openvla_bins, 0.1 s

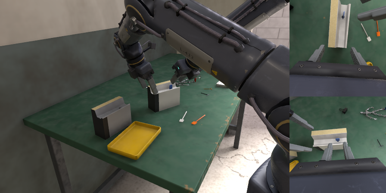R 131 -69 830, -32 43 84, 86 -24 45, 30. L 18 -35 835, 37 76 53, 51 32 -80, 75. Camera 405, -5 -92 -40

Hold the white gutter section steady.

126 130 132 128 128 128 69 132 134 132 128 128 128 174
